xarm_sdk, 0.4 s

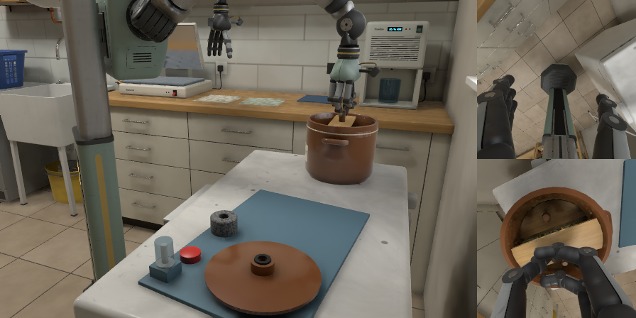R 523 -536 1045, -1 0 -100, -91 -42 1, 13, tips 0 -16 145, 23 -18 118, 0 15 144, -23 -18 118. L 407 59 1178, 0 0 -100, 0 -100 0, 126, tips 0 76 145, 23 -74 147, 0 -74 147, -23 -74 147. Base. Camera -224 -1373 1269, 42 85 -32, 90 -44 0
right.set_servo_cartesian([523.0, -536.4, 1044.9, 179.6, 0.1, -65.5])
right.set_gripper_position(87)
right.move_thumb(0.0, -15.5, 145.0)
right.move_index(23.0, -17.7, 117.6)
right.move_middle(0.0, 15.0, 144.1)
right.move_ring(-23.0, -17.7, 117.6)
left.set_servo_cartesian([407.0, 58.7, 1178.4, -179.9, 0.1, 0.1])
left.set_gripper_position(850)
left.move_thumb(0.0, 75.7, 144.9)
left.move_index(23.0, -74.0, 146.6)
left.move_middle(0.0, -74.0, 146.6)
left.move_ring(-23.0, -74.0, 146.6)
base.move(0.0, 0.0, 0.0)

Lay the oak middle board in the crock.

right.set_servo_cartesian([523.3, -536.4, 1012.7, 179.7, 0.1, -65.5])
right.set_gripper_position(3)
right.move_thumb(0.0, -8.3, 142.5)
right.move_index(23.0, -18.0, 117.4)
right.move_middle(0.0, 6.8, 140.9)
right.move_ring(-23.0, -18.0, 117.4)
left.set_servo_cartesian([406.7, 58.9, 1178.5, -180.0, 0.1, 0.1])
base.move(0.1, 0.0, 0.0)
